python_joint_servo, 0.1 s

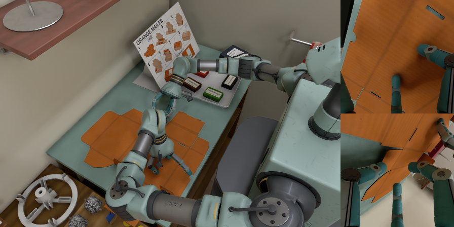R joints 50 40 -57 71 -91 80 79, 548 -165 50, 2 79 -61, 2 61 79, 43, tips 0 -29 147, 26 15 147, -26 15 147. L joints 66 15 -86 92 -139 118 97, 404 29 21, -25 6 -97, 50 86 -8, 111, tips 0 46 146, 88 -51 135, -35 -23 143. Torso joints 407. Base. Camera 137 451 933, 33 -55 -76, -86 -51 -1
right.servo_j([0.878, 0.703, -0.989, 1.236, -1.589, 1.396, 1.374])
right.gripper.move(0.043)
right.move_thumb(0.000, -0.029, 0.147)
right.move_index(0.026, 0.015, 0.147)
right.move_middle(-0.026, 0.015, 0.147)
left.servo_j([1.155, 0.254, -1.496, 1.608, -2.432, 2.052, 1.695])
left.gripper.move(0.111)
left.move_thumb(0.000, 0.046, 0.146)
left.move_index(0.088, -0.051, 0.135)
left.move_middle(-0.035, -0.023, 0.143)
torso.move(0.407)
base.move(0.000, 0.000, 0.000)

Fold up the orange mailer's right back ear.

right.servo_j([0.872, 0.675, -0.995, 1.230, -1.600, 1.369, 1.394])
left.servo_j([1.140, 0.246, -1.513, 1.573, -2.425, 2.046, 1.671])
left.gripper.move(0.115)
left.move_thumb(0.000, 0.047, 0.147)
left.move_index(0.089, -0.051, 0.135)
left.move_middle(-0.041, -0.024, 0.146)
